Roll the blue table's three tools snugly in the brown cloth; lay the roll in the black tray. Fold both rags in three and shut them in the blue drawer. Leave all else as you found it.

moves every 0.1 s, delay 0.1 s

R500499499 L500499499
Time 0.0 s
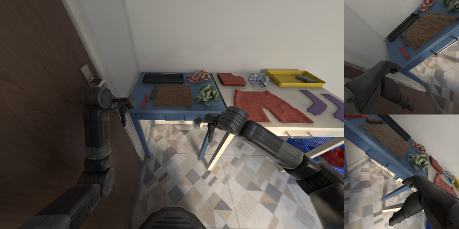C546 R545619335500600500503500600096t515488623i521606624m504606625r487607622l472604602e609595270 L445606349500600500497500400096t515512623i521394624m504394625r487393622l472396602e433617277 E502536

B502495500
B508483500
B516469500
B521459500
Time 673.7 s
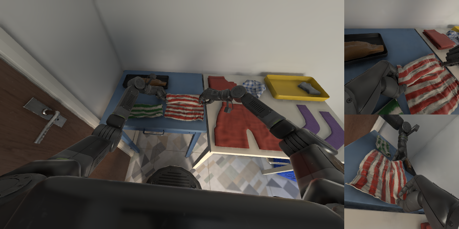C557 R549646366476595522413469540002t515534624i516560625m507544572r490541563l479540556e607594277 L492646371563567461476469408003t515466624i516440625m507456573r490459562l478460557e434612292 E505555

R502495499r500500502 L492497504r500500502
R503493499t500501500i500499500r500500502l500500502 L490497507r500500502l500500501
R503493498l500500502e505494500 L490497507
R504494499 L489496507r500501501
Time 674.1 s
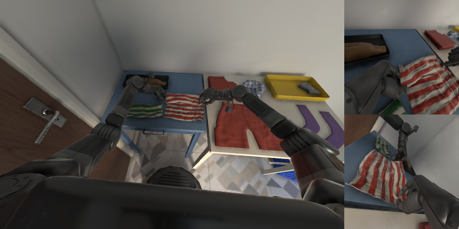C557 R549645366476595522413469540006t515531624i515562625m507544574r490541566l478540558e608593277 L490646373563567461476469408006t515468624i516438625m507456575r490459564l478460559e433611294 E505555

R504493499t500498500i500503500 L489495506t500503500i499497500r500501501l501501501
R504490499 L490492504
R504487497t500498500l501499500 L491488501
R505485497 L491484500
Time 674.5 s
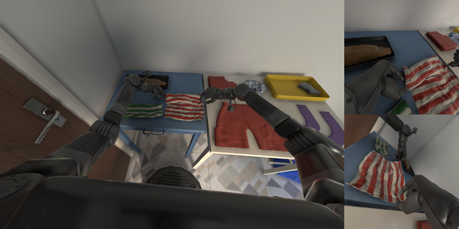C557 R551643366476595522414469540008t515530624i515564625m507544574r490541566l478540559e610591276 L486644375563567461476469408009t515470624i515436625m507456575r490460566l479461560e432609296 E505555

R505485497 L492485500
R503490498 L495490500
L498495499
hold
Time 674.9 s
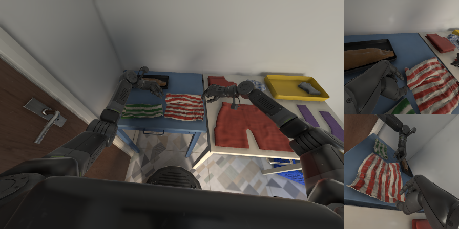C557 R553638365476595522413469540009t515530624i515564625m507544574r490541566l479539559e612589275 L483639376563567461476469408010t515471624i515436625m507456575r490460566l479461560e430608296 E505555

hold
hold
R497495493497506499500t500497500i499503500 L502495490504502505500t500503500i500497500
R495492487493513499500 L505491480508504509500
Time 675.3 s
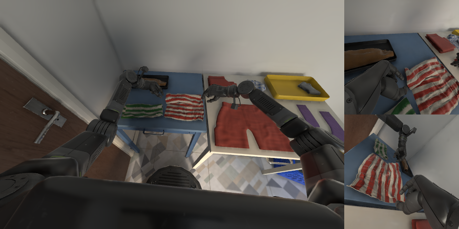C557 R553638365477595522414469540009t515529624i515564625m507544574r490541566l479539559e612589275 L483639376563567461476469408010t515471624i515436625m507456575r490460566l479461560e430608296 E505555

R493490483492516499500i500502500 L507488473510505511500
R492490482491516499500 L508488472510505510500
R492490483491516499500 L508488473510505510500
R492490483491517499500 L508489474509506511500
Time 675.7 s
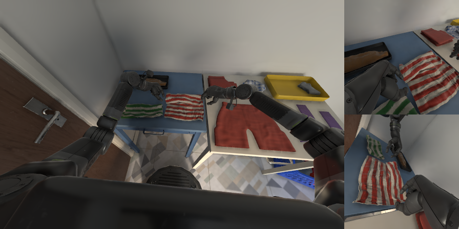C557 R550635359482597516424476560013t515527624i515567625m507544574r490541566l479539559e618584273 L486636366550580467474478406014t515473624i515433625m507456575r490460566l479461560e426612290 E505555

R493491483491517499500e507488498 L507489474509506511500
R493492483491517499500e505491498 L507490474509505511500
R493499483492516501500 L507498476509504509500
R491508482492516502500 L507506479509503508500
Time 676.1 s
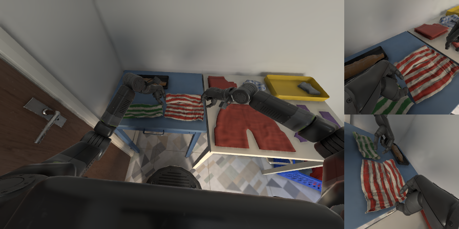C557 R548632352486599508439485578013t515527624i515567625m507544574r490541566l479539559e621579271 L488632357535590476470486406014t515473624i515433625m507456575r490460566l479461560e423615286 E505555

R492513482492515503500 L506512481508502508500
R492512483493515502500 L506512481508502508500
R492513483493515502500 L506512481508502508500
R491513483493515503500 L506513481508502508500
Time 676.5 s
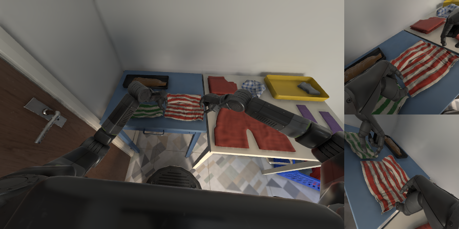C557 R545637345484599501457492590013t515527624i515567625m507544574r490541566l479539559e621583269 L490637350524596485468493405014t515473624i515433625m507456575r490460566l479461560e421618280 E505555

R491513483494515503500 L506513481508502508500
R492512484494514502500 L506512482507502507500
R494508488496510501500 L504507487505502505500
hold
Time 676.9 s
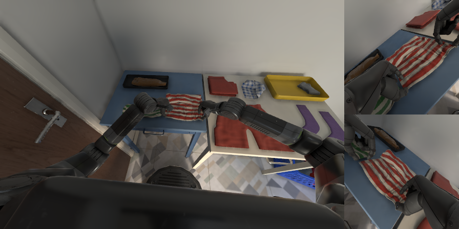C557 R542642339480598496475499597013t515527624i515567625m507544574r490541566l479539559e619589267 L492643344514599495466500406014t515473624i515433625m507456575r490460566l479461560e421621275 E505555

hold
hold
hold
hold
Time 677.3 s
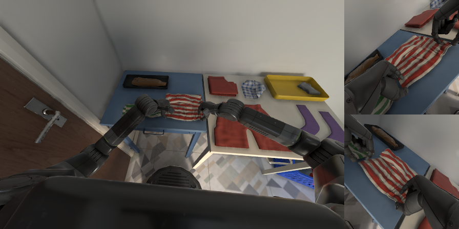C557 R542643338480598496477500597013t515527624i515567625m507544574r490541566l479539559e618590267 L492643343513599496466500406014t515473624i515433625m507456575r490460566l479461560e421621274 E505555

L499500500
hold
hold
L500500500
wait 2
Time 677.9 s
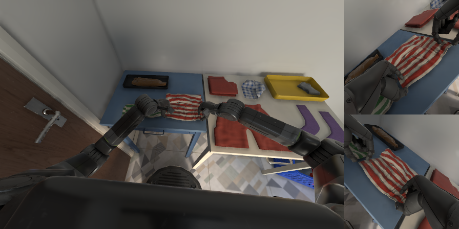C557 R542643338480598496477500597013t515527624i515567625m507544574r490541566l479539559e618590267 L492643343513599496466500406014t515473624i515433625m507456575r490460566l479461560e421621274 E505555

R500501500 L500501500t500503500i500497500
R500504500499500500500 L500503501t500505500i500495500
R499506499 L500505501499499500500
R499506499499500500500 L500505501
